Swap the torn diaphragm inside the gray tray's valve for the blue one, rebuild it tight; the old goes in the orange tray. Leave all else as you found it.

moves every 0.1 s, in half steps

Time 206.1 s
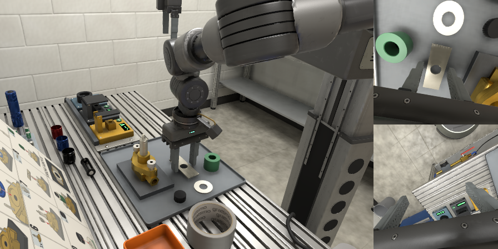C528 R487548503500600500529500404110e507446553 L503610401500600500417500444045e524512352

L500512500
hold
hold
L500498500500500500460
L500500500500500500460
L500500500500500500460
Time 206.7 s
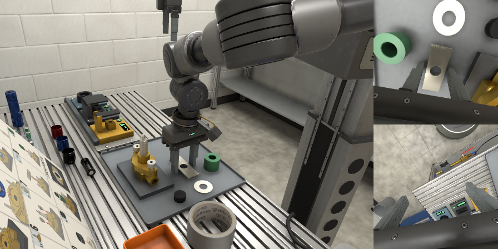C528 R487548503500600500529500404110e507446553 L503611401500600500417500444044e524513352

hold
L500498500500500500466
hold
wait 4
L500478500
L500450500
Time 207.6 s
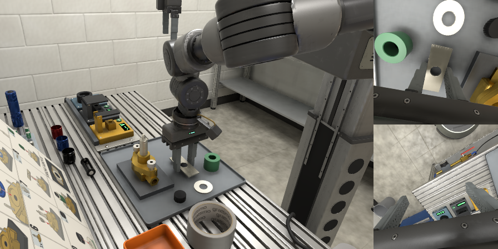C528 R486548503500600500529500404110e507446553 L503610401500600500417500444033e524512352

L494416498
L488396495
L477382490e501396496
L464382484e504386501
L446394476500502500500e507402504
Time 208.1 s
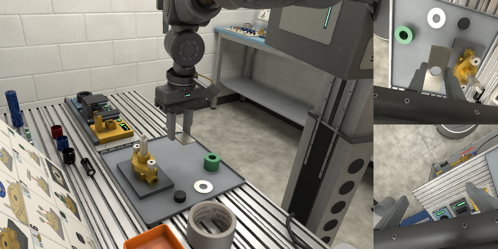C528 R487548503500600500529500404110e507446553 L498583399500600500417500444033e524492350

L429410469e508420509
L411446461e500452521
L404482458e491484532
L432526469
L466552484
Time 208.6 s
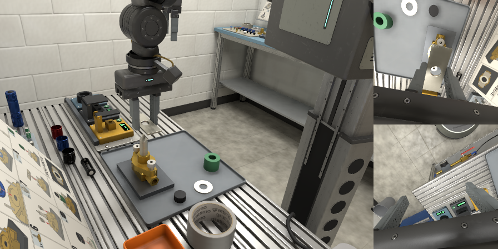C528 R486549504500600500529500404110e507446553 L479577391501600500417501444033e523483354

L493556496
L501540499
L501518501
L501508501
hold
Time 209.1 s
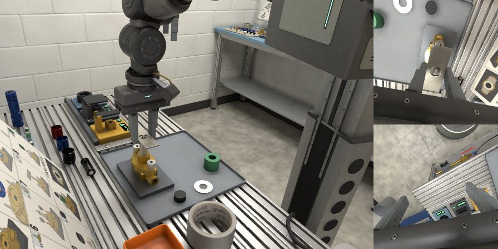C528 R487548503500600500529500404110e507446553 L479584390500600500417500444033e522489355

hold
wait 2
L501500499
L501502499
L501508499
L500510500
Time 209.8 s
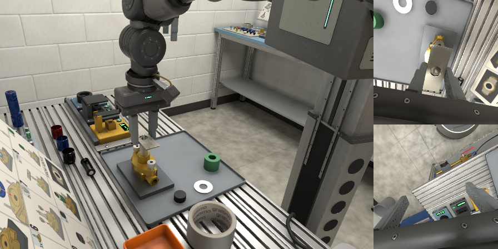C528 R487548503500600500529500404110e507446553 L479584390500600500417500444033e522490355

L500512500
L501512499
L501510499
L501510499
L501510499
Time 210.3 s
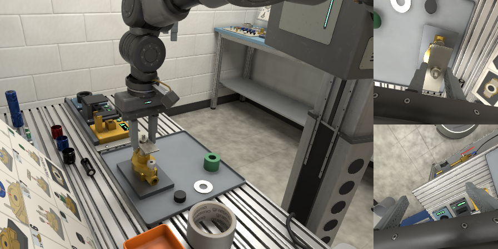C528 R486548504500600500529500404110e507446553 L479587390500600500417500444033e522492355

L501512499
L501512499
L501512499
L501510499
L501510499
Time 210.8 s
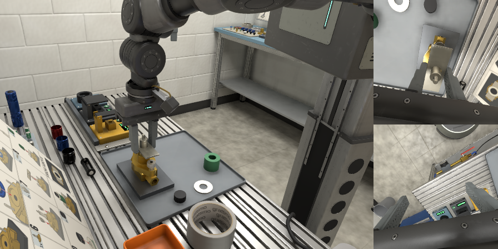C528 R486548504500600500529500404110e507446553 L479590390500600500417500444033e522494355

L501512499
L501512499
L501512499
L501510499
L501510499
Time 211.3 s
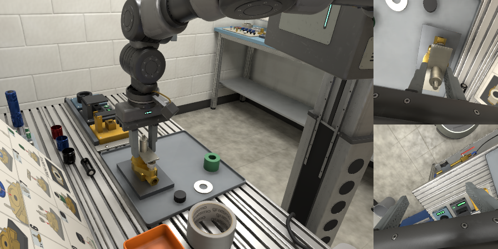C528 R486548504500600500529500404110e507446553 L479593390500600500417500444033e521496355

L501508499
hold
hold
hold
L501500499500500500513
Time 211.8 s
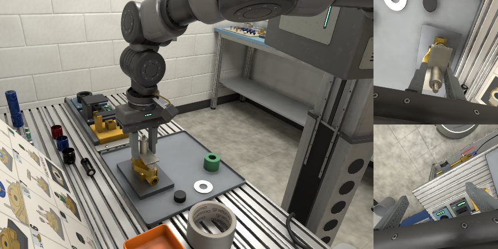C528 R486549504500600500529500404110e507446553 L479594390500600500417500444033e521497355

hold
hold
hold
L499496501
L499478501
L500456500
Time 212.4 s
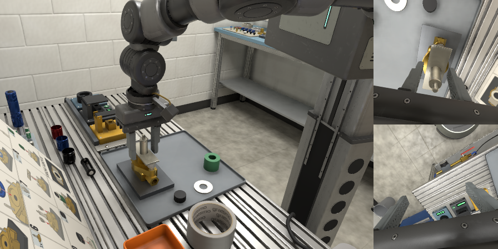C528 R486548503500600500529500404110e507446553 L479593390500600500417500444046e521496355

L504426501e505446497
L513410503500500500503e511432491
L543420514e517438478
L577450525500500500504e518462471
L598480531e517482469
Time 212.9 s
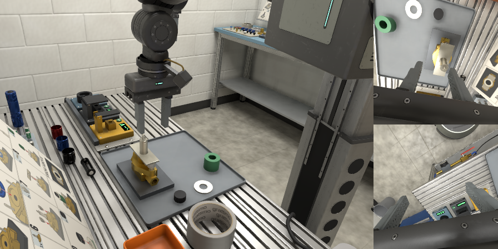C528 R486549504500600500529500404110e507446553 L486576393499600500417500444050e525483351

L603498532e510498480
L604518533e505510486
L601532534500500497503
L594550533
L584564529
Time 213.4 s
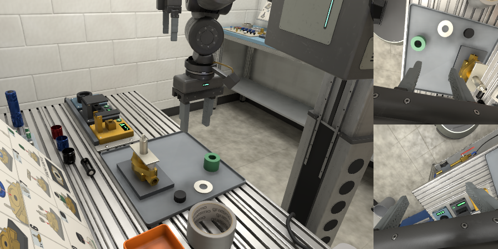C528 R487548503500600500529500404110e507446553 L509579400499600500417499444053e525486348

L569580521
L551586515
L530576508
L513556503
L504532501
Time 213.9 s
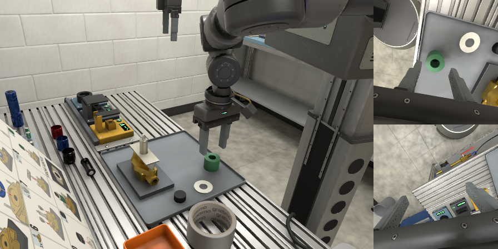C528 R486548503500600500529500404110e507446553 L522599404500600500417500444053e523502351

hold
hold
hold
L500518500e499508504
L499536499
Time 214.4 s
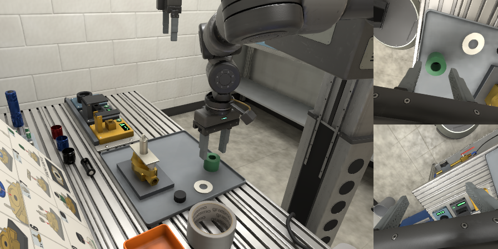C528 R487548503500600500529500404110e507446553 L522603404500600500417500444053e523504351

L500540500
L500530500
L500516500
hold
hold
L500500500500500500484
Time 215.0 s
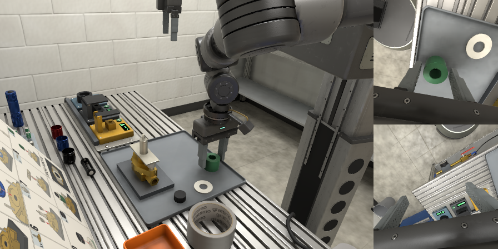C528 R487548503500600500529500404110e507446553 L522608404500600500417500444053e523509352

hold
hold
hold
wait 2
L501480499
L500456500
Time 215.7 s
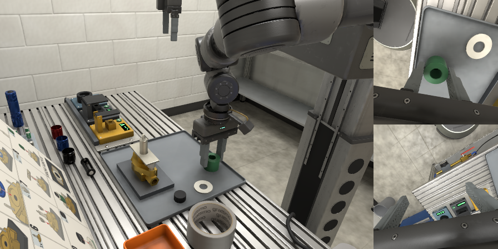C528 R486548504500600500529500404110e507446553 L522607404500600500417500444041e523508352

L494426498
L487406497
L475394492e508408488
L462394488500500500500e513406485
L445400483e516416488
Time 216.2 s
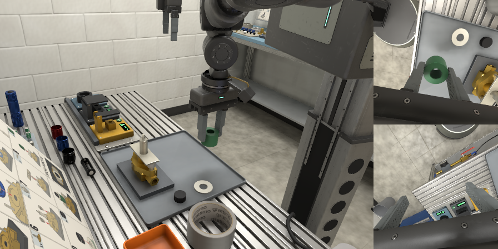C528 R487548504500600500529500404110e507446553 L517585403500600500417500444041e524490349

L431412479e518432486
L419426474e514444496
L410442471e512438508
L400458468e505450518
L396474467e496474526
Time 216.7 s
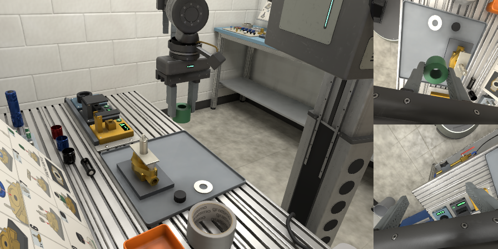C528 R487548503500600500529500404110e507446553 L497568396501600500417500444041e528474349

L396496467e486504531
L403518468
L436546478
L471560490
L499556499
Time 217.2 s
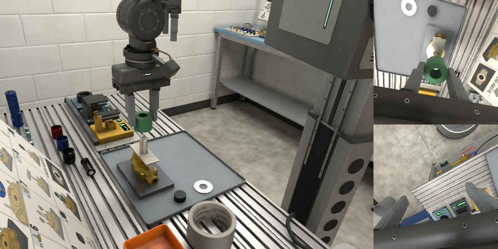C528 R486549503500600500529500404110e507446553 L478574390501600500417500444041e523480356

L503536500
L503516500
hold
hold
hold
L501500501
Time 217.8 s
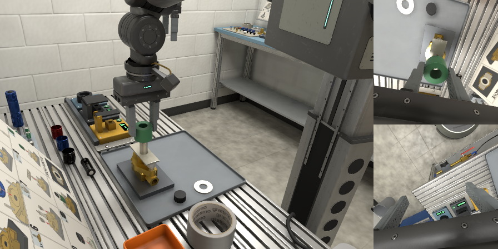C528 R486548503500600500529500404110e507446553 L479579390500600500417500444041e523483356

L501502501
L501504501
L500508500
L500510500
L500512500
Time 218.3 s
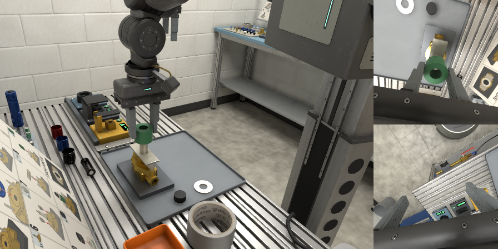C528 R487548503500600500529500404110e507446553 L479580390500600500417500444041e522485356

L500510500
L501510499
L501510499
L500512500
L500512500
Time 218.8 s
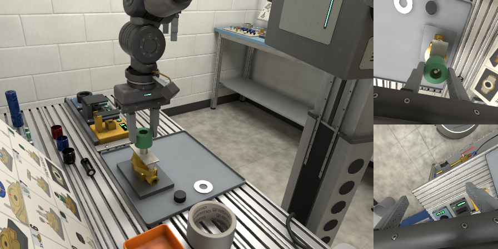C528 R487548503500600500529500404110e507446553 L479583390500600500417500444041e522487356

L500512500
L501510499
L500510500
L500510500
L500512500
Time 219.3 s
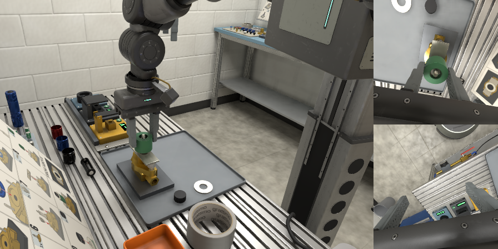C528 R487548503500600500529500404110e507446553 L479586390500600500417500444041e522489356

L501512499
L500510500
L500508500
hold
hold
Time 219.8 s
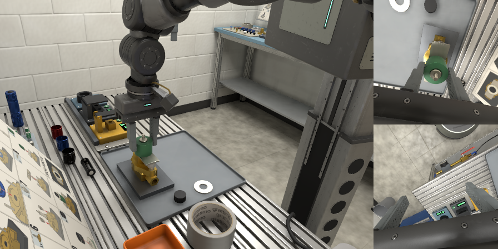C528 R487548504500600500529500404110e507446553 L479589390500600500417500444041e521491356

hold
L500500500500502500512
hold
hold
hold
L501488501
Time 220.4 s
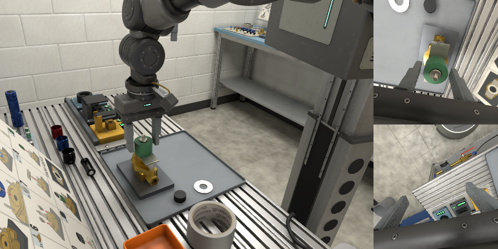C528 R487548503500600500529500404110e507446553 L479589390500600500416500445053e521491356

L501468501
L504442498
L511418496
L535420494
L570448487
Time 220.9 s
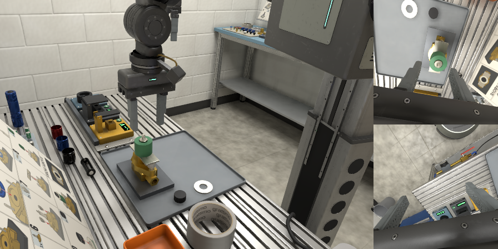C528 R486549504500600500529500404110e507446553 L483573390500600500416500445053e524481353

L595486480500498500503e537478428
L603514477e533498433
L599540478501500499504e526518443
L590562483
L576578487
